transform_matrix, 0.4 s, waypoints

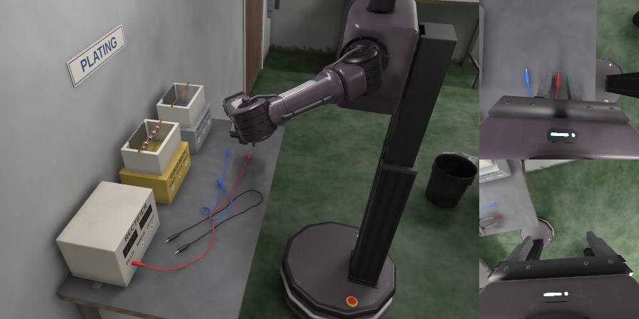R 461 -392 446, 0 0 -100, 0 -100 0, 110. L 430 35 77, 3 -50 -87, -100 -5 -1, 29. Base. Camera 80 1158 925, 26 -74 -62, -95 -32 -1
right matrix: 1.000 0.000 -0.001 0.461 0.000 -1.000 0.001 -0.392 -0.001 -0.001 -1.000 0.446; gripper: 0.110
left matrix: 0.036 -0.999 0.028 0.430 -0.865 -0.045 -0.500 0.035 0.500 -0.007 -0.866 0.077; gripper: 0.029
base: 0.000 0.000 0.000

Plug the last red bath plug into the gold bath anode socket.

right matrix: 1.000 0.000 0.000 0.461 0.000 -1.000 0.000 -0.392 0.000 0.000 -1.000 0.446
left matrix: 0.030 -0.999 0.023 0.432 -0.865 -0.037 -0.500 0.038 0.500 -0.005 -0.866 0.019
